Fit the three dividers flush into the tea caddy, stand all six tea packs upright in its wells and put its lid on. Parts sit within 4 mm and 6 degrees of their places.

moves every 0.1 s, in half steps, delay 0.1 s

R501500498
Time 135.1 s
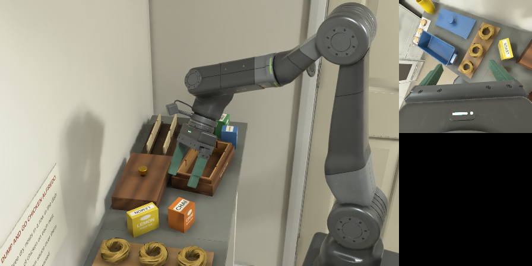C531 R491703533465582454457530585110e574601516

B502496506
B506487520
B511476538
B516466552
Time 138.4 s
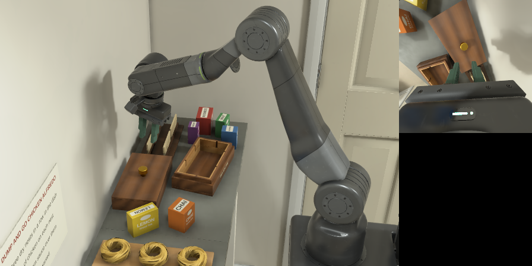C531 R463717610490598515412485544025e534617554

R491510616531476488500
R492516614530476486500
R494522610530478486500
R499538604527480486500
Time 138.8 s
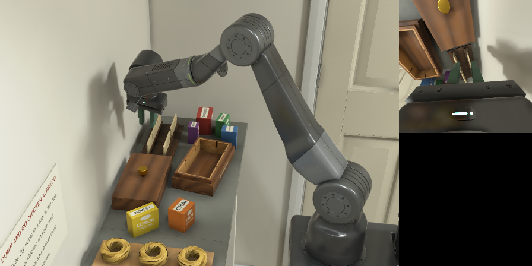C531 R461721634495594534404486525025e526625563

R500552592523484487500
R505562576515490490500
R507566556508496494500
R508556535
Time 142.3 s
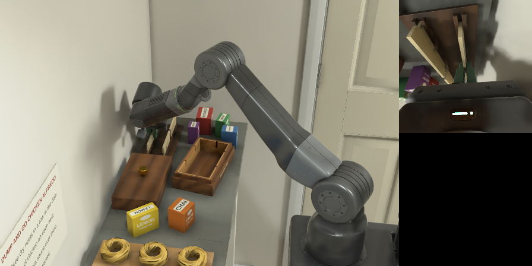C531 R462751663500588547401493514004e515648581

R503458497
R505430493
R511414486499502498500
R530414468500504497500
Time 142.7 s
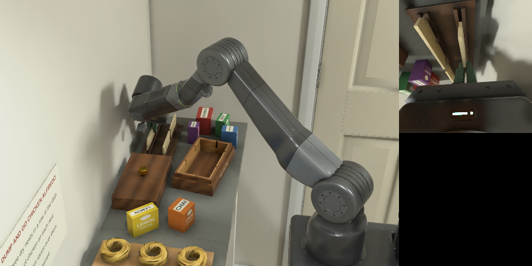C531 R463744663500588547401493514004e517644579

R551428448500506497500
R570452433500508497500
R576474425500510497500
R578490421499510496500
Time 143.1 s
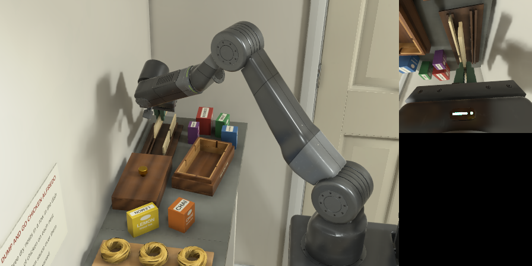C531 R474728651504588547402495519004e529626568

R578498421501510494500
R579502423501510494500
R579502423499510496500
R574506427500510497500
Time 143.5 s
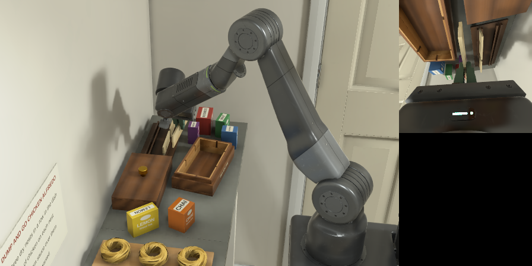C531 R489728637510588547403497525004e535619561

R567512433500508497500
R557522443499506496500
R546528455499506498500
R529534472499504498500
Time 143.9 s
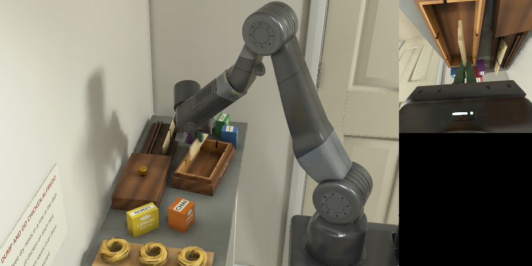C531 R503731623514587547405500530004e541613555

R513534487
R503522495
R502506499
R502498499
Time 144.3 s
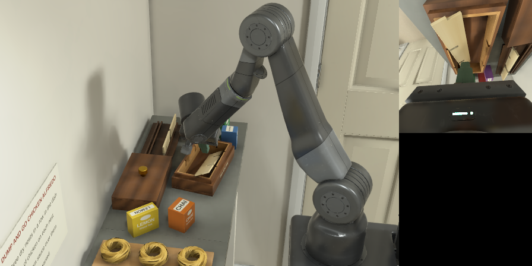C531 R506738619516587546405501532000e539614555

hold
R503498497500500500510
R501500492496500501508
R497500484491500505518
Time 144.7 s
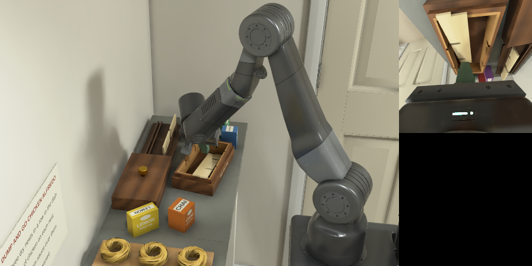C531 R507737619516587546405501532000e539614555

R495502475485498507500
R496502467478498508530
R496504460475498507500
R494504458474496509513
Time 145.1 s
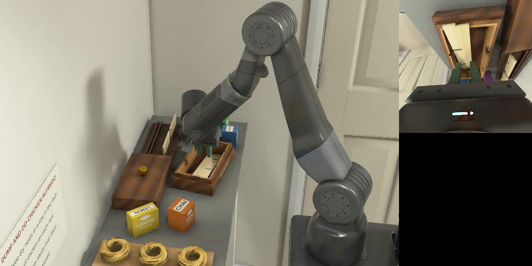C531 R506738614512592536405500531030e541613554

R494504458472496510500
R494502458471498508512
R494502458472498507500
R494502461475496507505
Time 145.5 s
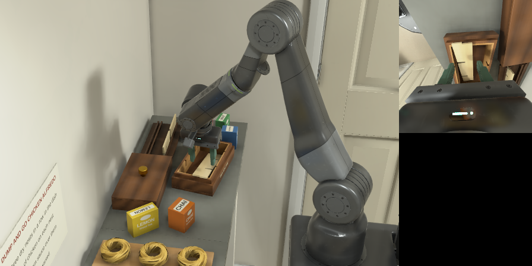C531 R504739606505598517404500529055e544612553

R496502467479498506500
R497500477484498505500
R499498486490498503500
hold
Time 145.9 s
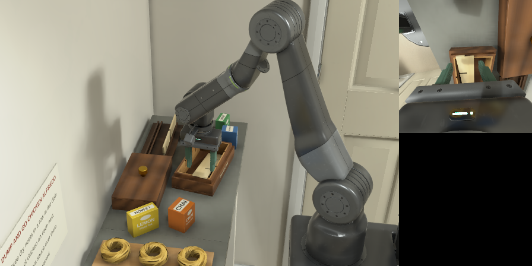C531 R503740599500600501404500527060e545611554

hold
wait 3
R503500500
hold
hold
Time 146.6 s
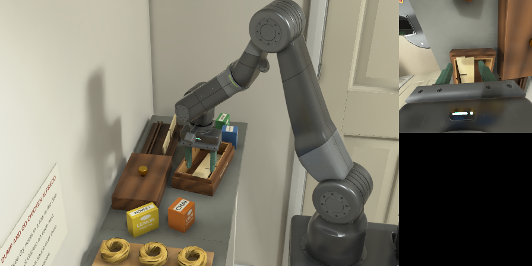C531 R503740599500600500404500527060e545611554

hold
R502514499
R500526497
R500530497
R502522499
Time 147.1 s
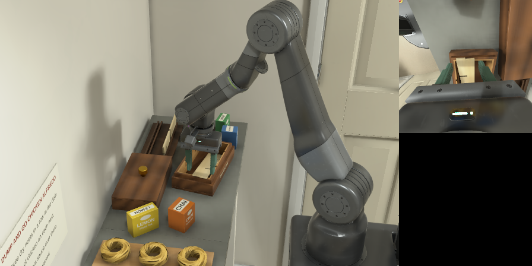C531 R503744599500600500404500527060e542613556

R503512497
hold
hold
R500498500500500500476
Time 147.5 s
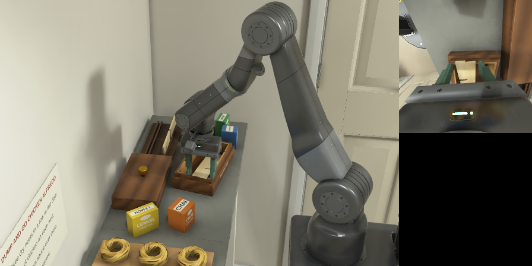C531 R503746598500600500404500527060e541614556

hold
hold
hold
hold
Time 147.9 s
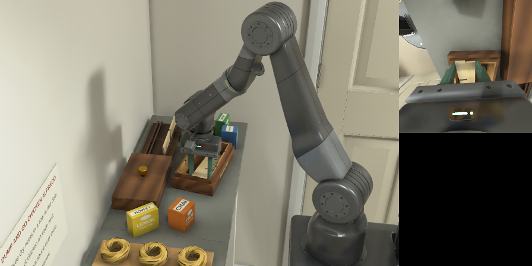C531 R503746599500600500404500527045e541614557

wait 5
R503490497502500499500
R503480497504500499500
R500484497507500499500
R500492497509500498500
R500496497509500498500
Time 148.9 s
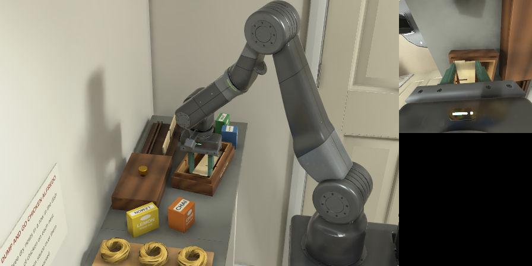C531 R503743598501600503404500527045e542613555

R502496499509500498500
R502498499509500498500
R500498497509500498500
R500498497509500498500
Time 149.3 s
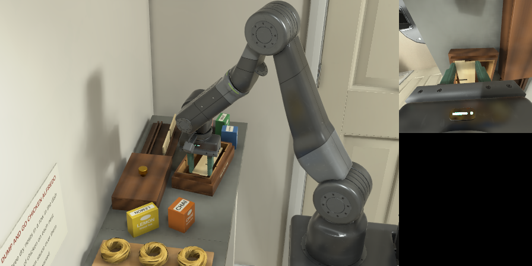C531 R503743598503600509404500527045e542612552

R502496499509500498500
R502496499509500498500
R502496499509500498500
R503498497510500497500
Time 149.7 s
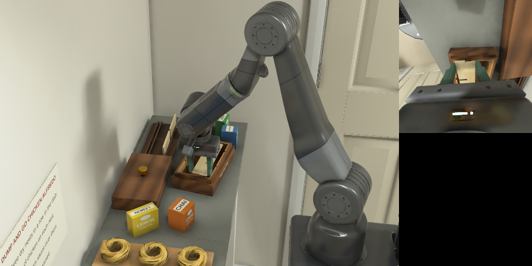C531 R502743598504599516404500527045e542612551

R503498497509500498500
R500498497509500498500
hold
R502498499504500499500
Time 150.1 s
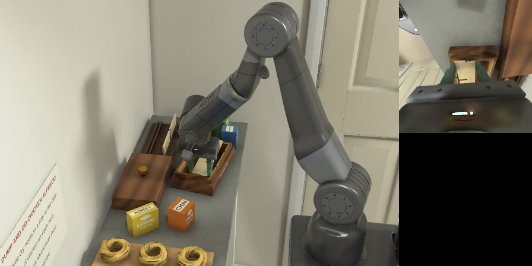C531 R502742598506597522404500527045e541612549

hold
R503498497500500500500
hold
hold
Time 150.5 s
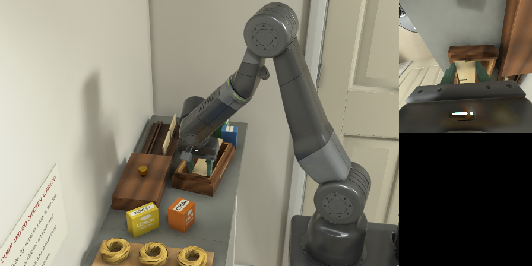C531 R503742598506597523404500527045e541612549

R504500502500494500500
R508500504500488500500
R509498505500484500500
R512498506500482500500
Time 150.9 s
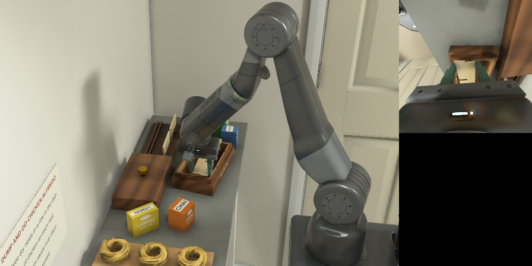C531 R503742598505597523402500521045e542611549

R512500506500480500500
R512500506500480500500
R512498506501478502500
R512498506501478502500
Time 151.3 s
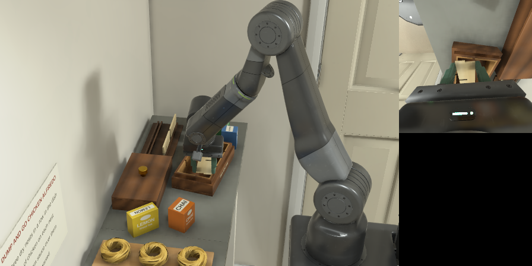C531 R506743600502597523400500506045e544611550

R511498507502480499500
R511500507502480499500
R512500506500480500500
R512498506500480500500
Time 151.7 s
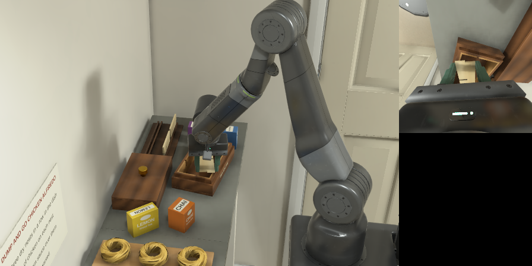C531 R507743601498597524400500492045e546610551

R512498506500478500500
R512500506500478500500
R512500506500480500500
R512498506500480500500
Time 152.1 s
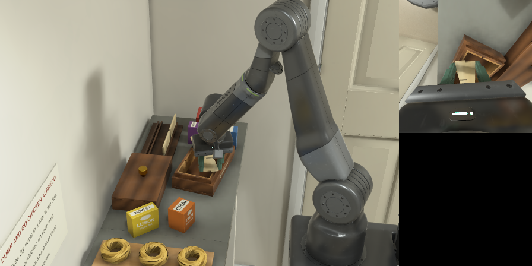C531 R510743603495597523403500477045e548609552

R512498506500480500500
R512498506500480500500
R511500504500480500500
R511500504500478500500
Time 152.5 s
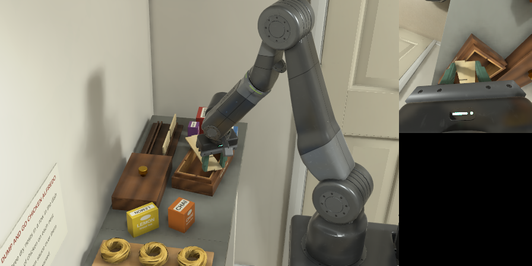C531 R512743604491597521408500461045e550609553

R512500506500478500500
R512498506501480502500
R512498506501480502500
R512500506502480499500
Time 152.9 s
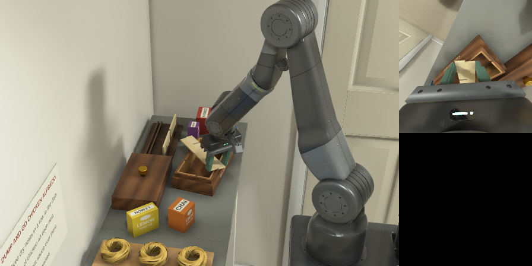C531 R514743606488597520415500448045e552608554

R512500506502480499500
R511500504500480500500
R511498504500480500500
R512498506500478500500
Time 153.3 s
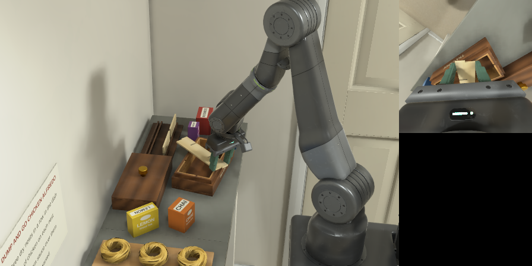C531 R517743607485597518423500436045e553608555

R512498506500478500500
R511500504500482500500
R507508502500486500500
R506514501500492500500
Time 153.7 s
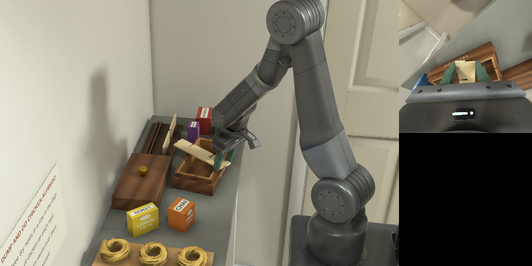C531 R519743608482597515435500424045e555608557

R503512500
R502508499
hold
R500500497500500500513
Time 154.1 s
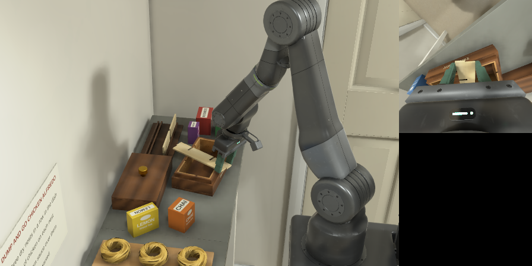C531 R520746609482597515437500423045e553609558

hold
hold
hold
hold
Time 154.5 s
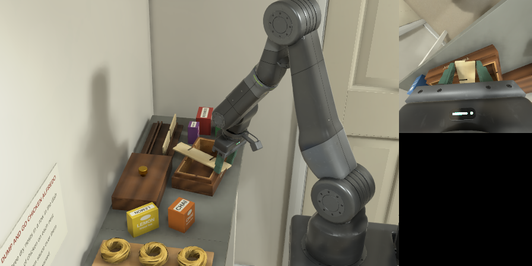C531 R520746609482597515437500423058e553609558

R502500499
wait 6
R499498498
hold
hold
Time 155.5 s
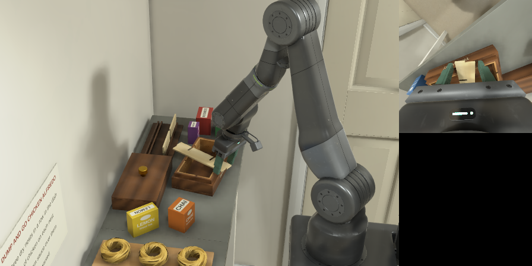C531 R519746609482597515437500423058e553609558

hold
R502478499
R502460499499500498500
R507452505489504496500
R510456510477508493500
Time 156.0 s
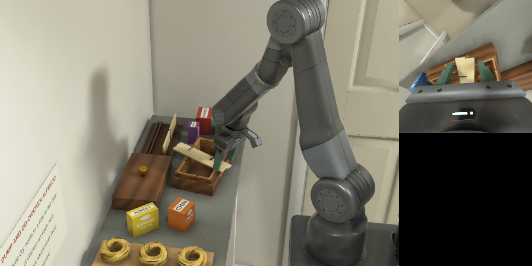C531 R520741609483598514437500423058e558607555

R507476515462510495500
R501496514455510498500
R493504513453508505500
R486500511450506512500
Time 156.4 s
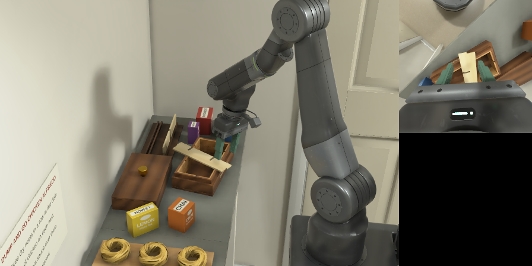C531 R520737612485598487431480430058e557610566

R480494514452502521500
R477490519456500525500
R476484522460498530500
R477482526464496535500
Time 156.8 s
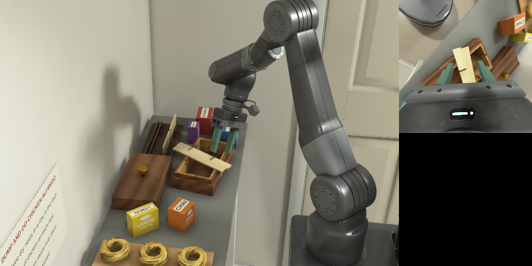C531 R516735616470585456436448443058e556619582

R482480532467496539500
R486482537472494541500
R491496533477496539500
R495514525485496533500
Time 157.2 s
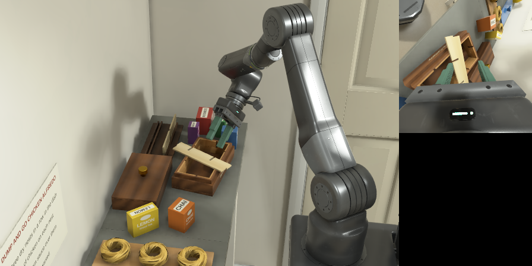C531 R512732624452561437457421456058e557630598

R493528508492498519500
R491530492
R493518488
R498506494
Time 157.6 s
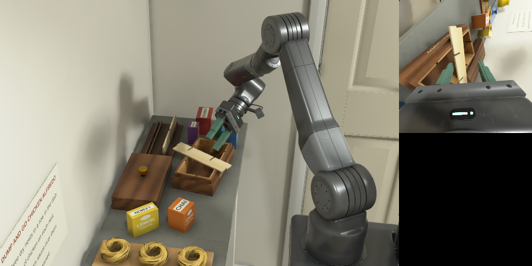C531 R511737625446552434467414460058e557636603

R502500499
R502500499500500500500
R500500497
R495504491
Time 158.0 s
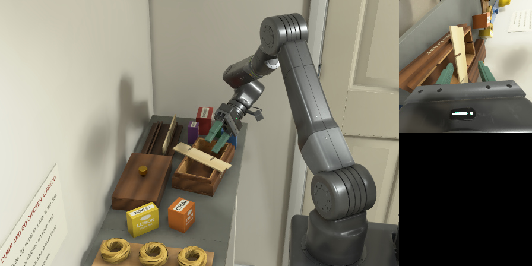C531 R510738625446552434467414460058e556636603

R489510483
R487514477
R487516477
R488514482
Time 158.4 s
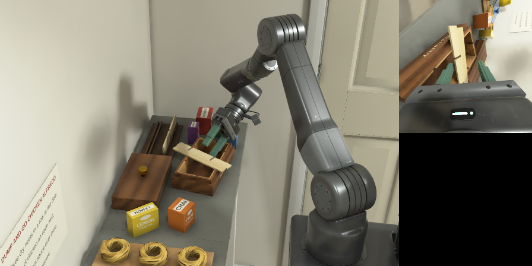C531 R508740622446552434467414460058e555636603

R490510485
R494504489
hold
hold
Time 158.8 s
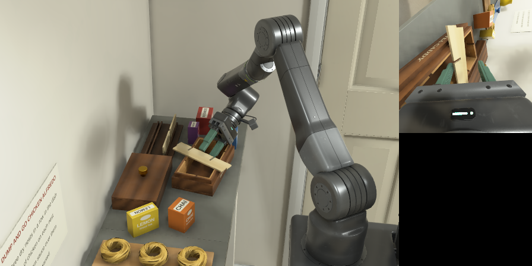C531 R506742619446552434467414460058e553637603

R502498499500500500490
hold
hold
hold
R502498499500500500490
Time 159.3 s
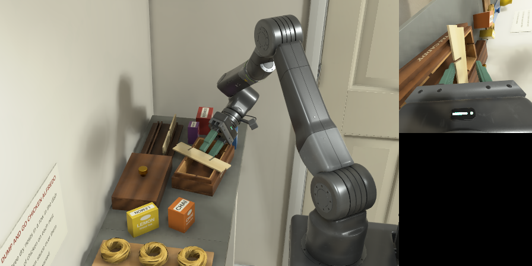C531 R506742619446552434467414460048e553637602

hold
hold
R500498497501500502490
hold
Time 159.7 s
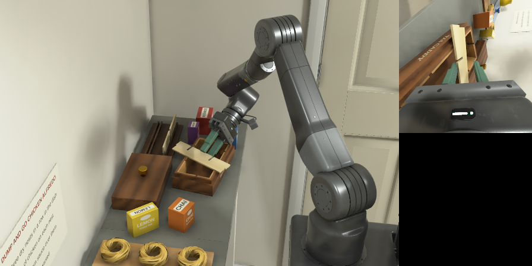C531 R506742619446552434467414460029e553637603

R502498499500500500500
R502498499500500500490
hold
R502498496500500500482
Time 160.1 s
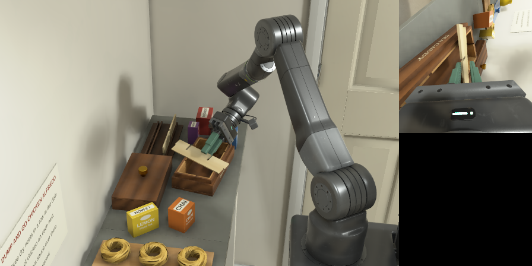C531 R506742619446551434467414460018e553637603

hold
R502498499
hold
hold
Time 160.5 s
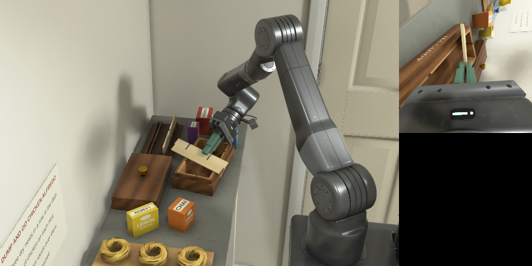C531 R506742619445551433467414461004e553637602

hold
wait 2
R505482503
R508460507
R511430504501502494500
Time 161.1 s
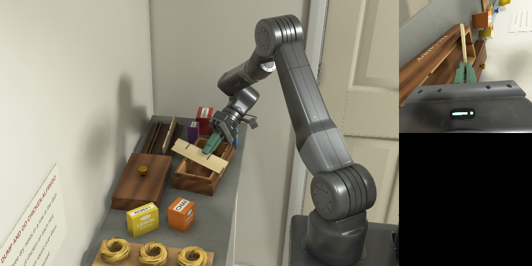C531 R506739620446551434467414461004e554635601

R510418500499504486500
R508432491497508471500
R506460482497512458500
R505480481499516452500
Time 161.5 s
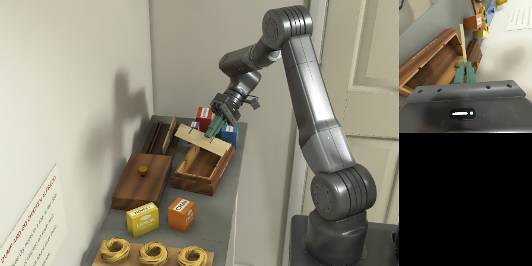C531 R508726620450557435456418462004e557627593

R506488482502518452500
R506492485503520453500
R507496487505522455500
R507498489509524457500
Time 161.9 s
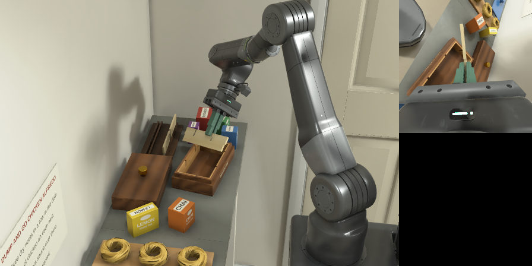C531 R509723617464572441426439470004e555620584

R507496492512524457500
R506496495516526459500
R505498496518528462500
R503498497521532465500
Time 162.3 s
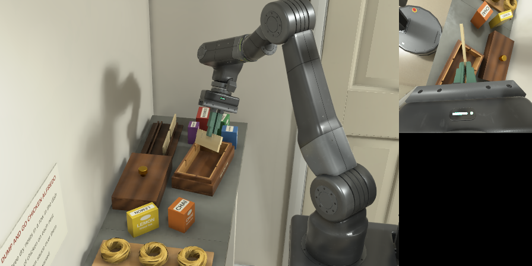C531 R510723615482587455405472484004e554615573

R501498502523534468500
R498498504527534473500
R494500505530534476500
R489502506530536480500
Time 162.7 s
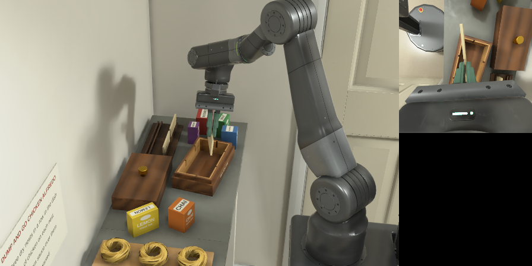C531 R510723616492596471400493503004e553612567

R485510507531536485500
R485534504526530491500
R487556503522524495500
R494558502513514500500
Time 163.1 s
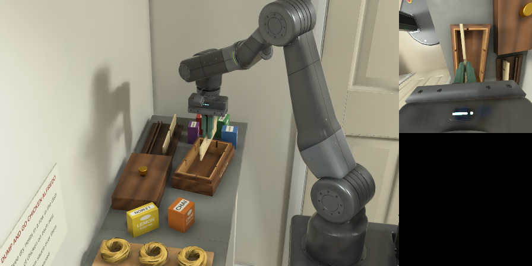C531 R507728618500600495404501529004e549612562

R499544498
R503522497
hold
hold
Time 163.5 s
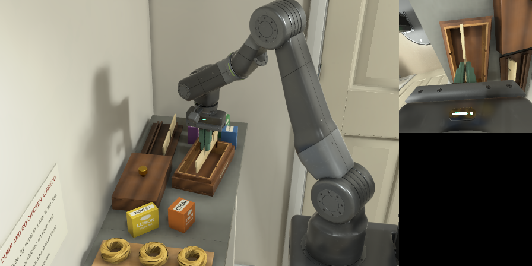C531 R506736618499600499405500533004e546614564

R502498499
hold
R500502497500500497500
R502504496
R500506497
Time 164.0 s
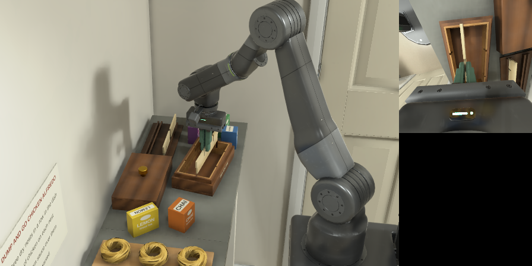C531 R506736618500600499405500533004e546614564

R500508497
R500510497
R503510497
R503510497
